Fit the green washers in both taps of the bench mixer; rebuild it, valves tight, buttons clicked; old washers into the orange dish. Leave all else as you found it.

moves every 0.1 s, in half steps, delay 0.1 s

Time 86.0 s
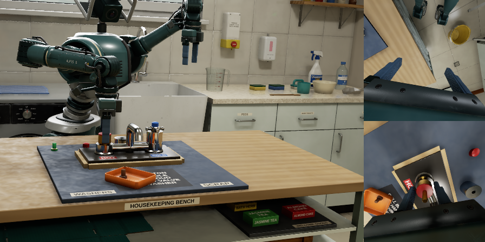C512 R450599629500600500459500591047e385541667 L512551765500600500530500595110e505508838

R500500500500396500500
R500500500500396500500
R500500500500394500500
R500500500500394500500
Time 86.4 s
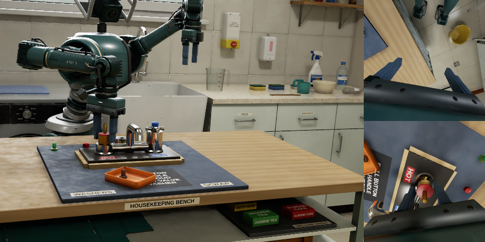C512 R450599629500600500406500535047e385542667 L512551765500600500530500595110e505508838

R500500500500396500500
R500500500500398500500
R500500500500430500500
R500500500500472500500
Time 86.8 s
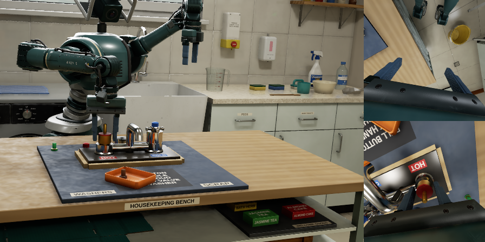C512 R450599629500600500405500468047e385543666 L512551765500600500530500595110e505508838

hold
hold
R500500500500500500460
R500500500500500500460
R500500500500500500460
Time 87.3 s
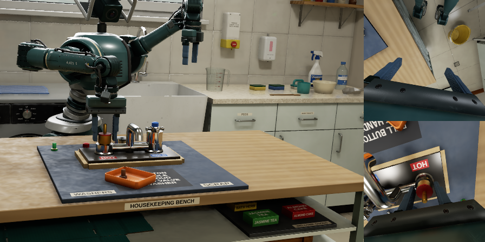C512 R450599629500600500406500466039e385543666 L512551765500600500530500595110e505508838

R500500500500500500490
R500500500500510500490
R500500500500536500490e503490500
R500500500500564500500
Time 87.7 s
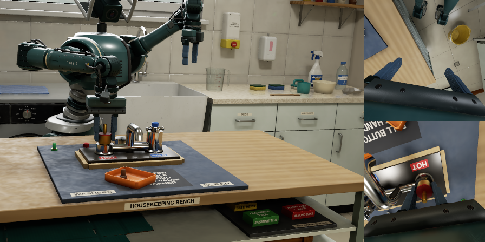C512 R450599629500600500404500472037e385542667 L512551765500600500530500595110e505508838

R500500500500588500500
R500500500500602500500
R500500500500608500500
R500500500500608500500
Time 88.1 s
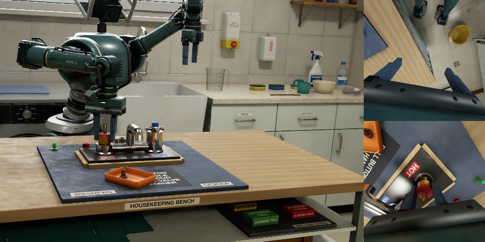C512 R450599629500600500407500538037e385541667 L512551765500600500530500595110e505508838

R500500500500608500500
R500500500500608500500
R502500499500608500500
R502500499498610501500
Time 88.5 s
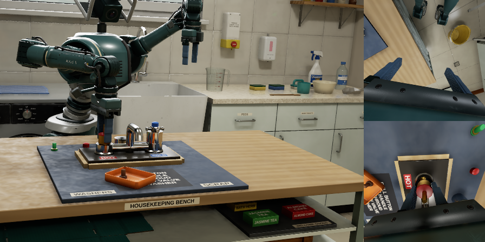C512 R450599629500600500463500593037e385540667 L512551765500600500530500595110e505508838

R502500499498610501500e503492500
R502500499500608500500
R502500499500608500500
R503500497498610501500
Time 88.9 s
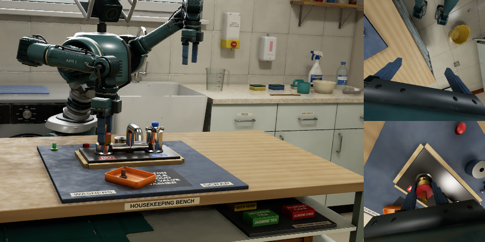C512 R450599630500600500542500591037e385539667 L512551765500600500530500595110e505508838

R502500496498610501500e504488502
R502500496497608500500
R502500496497608500500
R502500496498608501500
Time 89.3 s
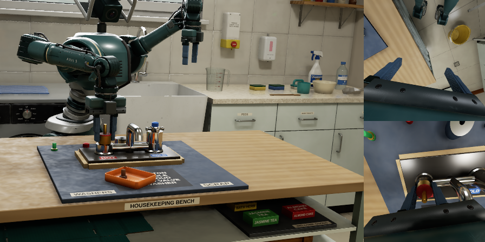C512 R450599630500600501595499531037e385536667 L512551765500600500530500595110e505508838

R500500497498610501500
R499500496498610501500
R499500496498608501500e507482502
R499500496500608503500
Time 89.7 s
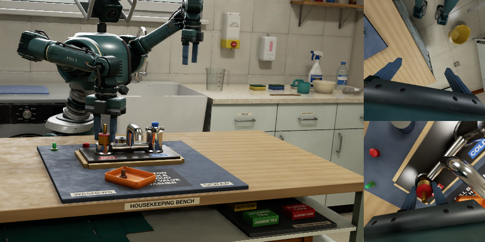C512 R450599630501600500588499453037e386534668 L512551765500600500530500595110e505508838

R499500496500610503500
R499500496500592503500
R497500497500550503500
hold
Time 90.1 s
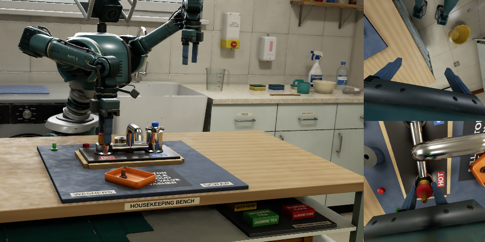C512 R450599630500600500536500407037e387531668 L512551765500600500530500595110e505508838

R499500498500502500500
hold
hold
R497500497500500500510
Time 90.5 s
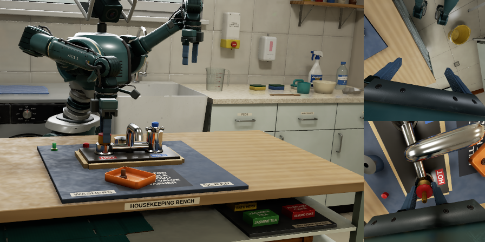C512 R450599630500600500534500406037e387531668 L512551765500600500530500595110e505508838

hold
hold
hold
R501500502500482500500
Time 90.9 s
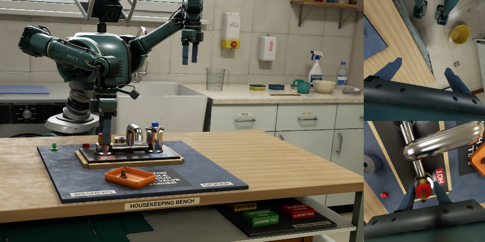C512 R450599629500600500533500406047e387531668 L512551765500600500530500595110e505508838

R501500502500442500500e502502499
R500500500500410500500
R500500500500398500500
R500500500501396502500
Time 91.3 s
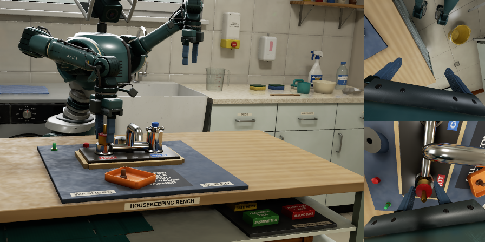C512 R450599629500600500579499439047e386533668 L512551765500600500530500595110e505508838

R500500500501394502500
R500502500500394500500e500508497
R500500500502396499500
R500500500500396500500
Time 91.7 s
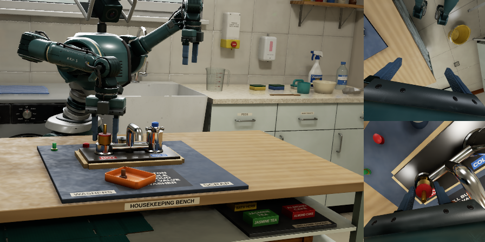C512 R450599629500600500599500513047e386536667 L512551765500600500530500595110e505508838

R500500500500394500500
R500502500500394500500
R500502500500396500500
R500500500500396500500
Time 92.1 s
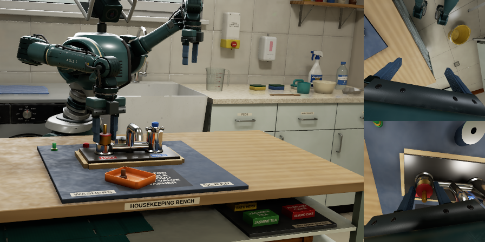C512 R450599629500600500561500579047e385539667 L512551765500600500530500595110e505508838

R498500501501396502500
R500500500500396500500e500502500
R500500500500394500500
R500500500500394500500
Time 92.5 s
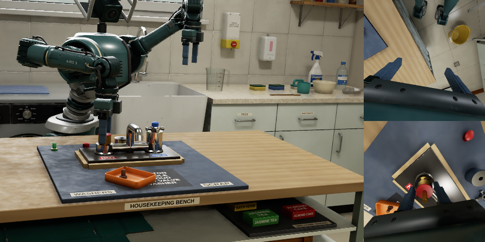C512 R450599629500600500487500599047e385540667 L512551765500600500530500595110e505508838

R500500500502396499500
R500500500500396500500
R500500500500394500500
R500502500500394500500
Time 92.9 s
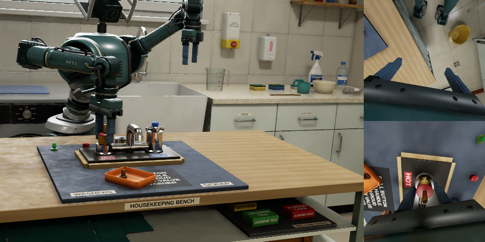C512 R450599629500600500421500561047e385542667 L512551765500600500530500595110e505508838

R500500500500396500500e500498500
R500500500500396500500
R500500500500396500500
R500502500500412500500
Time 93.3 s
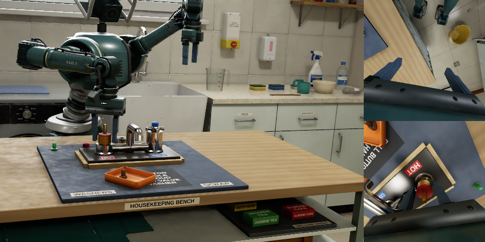C512 R450599629500600500401500487047e385542667 L512551765500600500530500595110e505508838

R500500500500450500500
hold
hold
R500500500500502500460
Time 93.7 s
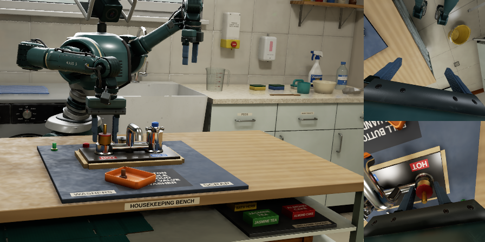C512 R450599629500600500406500466047e385543667 L512551765500600500530500595110e505508838

R500500500500502500460
R500500500500500500460
R500500500500500500490
R500500500500502500490
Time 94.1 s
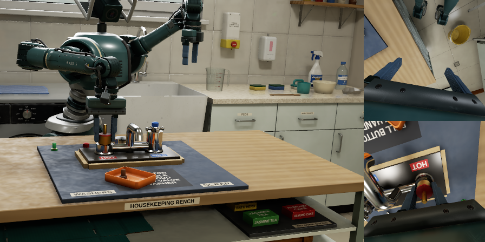C512 R450599629500600500406500466037e385543667 L512551765500600500530500595110e505508838

R500500500500522500490
R500500500500548500500
R500500500500574500500
R500500500500592500500
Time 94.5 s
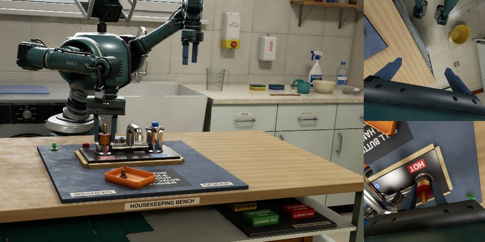C512 R450599629500600500400500499037e385542667 L512551765500600500530500595110e505508838

R500500500500602500500
R500500500500604500500e503492500
R500500500500602500500
R502500499500602500500
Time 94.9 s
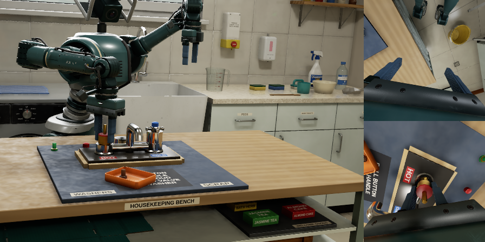C512 R450599629500600500427500568037e385541667 L512551765500600500530500595110e505508838

R502500499498604501500
R502500499498604501500
R502500499500604500500
R502500499500604500500e501490502
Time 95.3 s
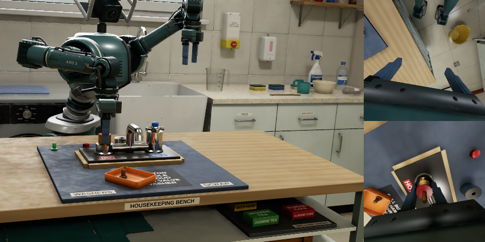C512 R450599629500600500495500600037e385541667 L512551765500600500530500595110e505508838

R502500499500602500500
R500500497500602500500
R500500497498604501500
R500500497498604501500
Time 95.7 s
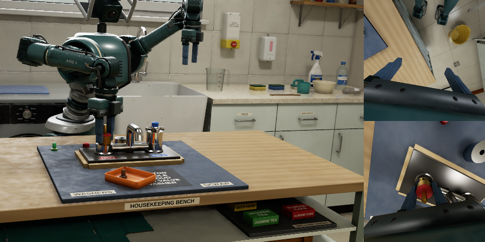C512 R450599630500600501566500575037e385539667 L512551765500600500530500595110e505508838

R500500497498604501500
R500500497498604501500e504484502
R500500497498602501500
R500500497498602501500
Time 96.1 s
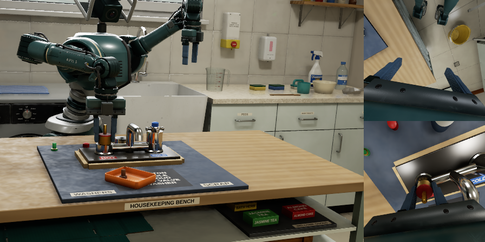C512 R450600630501600501600499508037e385536667 L512551765500600500530500595110e505508838

R500500497498604501500
R500500497498604501500
R499500496500594503500
R499500496500582503500
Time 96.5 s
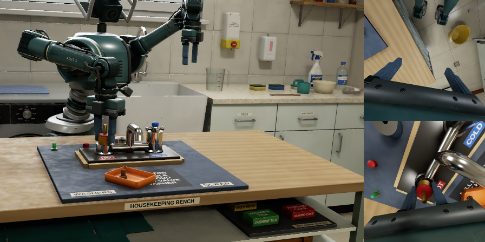C512 R450600630501600500579499438037e386534668 L512551765500600500530500595110e505508838

R500498497500570503500
R500498497500560503500e507486502
R500498497500554500500
R500498497500550500500
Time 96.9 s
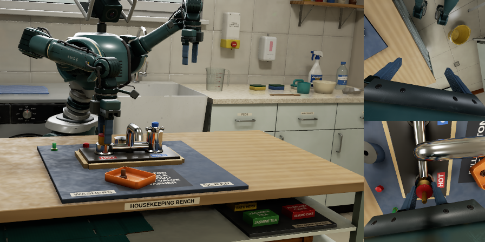C512 R450600629500600500543500410037e387532668 L512551765500600500530500595110e505508838

R500498497500548500500
R500498497500544500500
R500498497500530500500
R500498497500514500500
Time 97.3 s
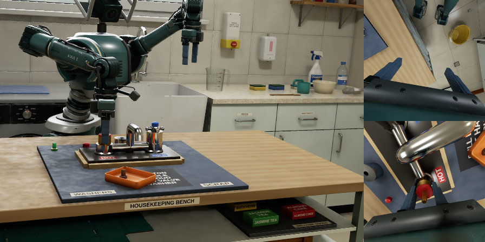C512 R450600629500600500516500401038e387531668 L512551765500600500530500595110e505508838

hold
hold
R500498497498502501529
hold
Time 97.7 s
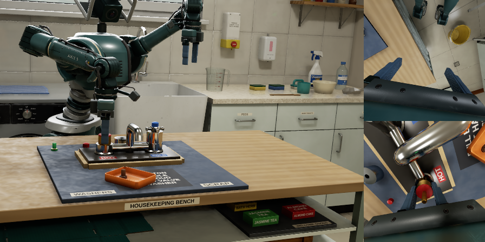C512 R450600629500600500515500401038e387531668 L512551765500600500530500595110e505508838

R500498497500502500500
hold
hold
hold
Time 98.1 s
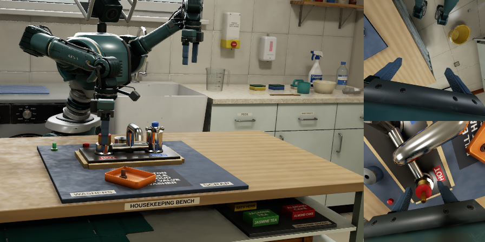C512 R450599629500600500514500401066e387531668 L512551765500600500530500595110e505508838

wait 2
R498490501500494500500
R498464501500476500500
R500438500500456500500
R501420502500442500500
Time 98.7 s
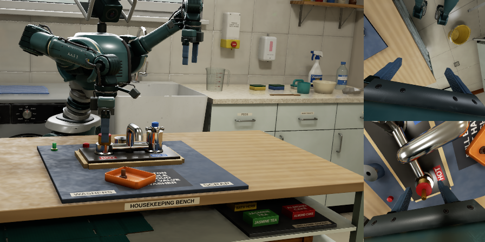C512 R450594629500600500526500403066e387529669 L512551765500600500530500595110e505508838

R504424517500432500500
R511454553500420500500e485484510
R519488584501412502500e479494510
R521514598503416500500e481504506
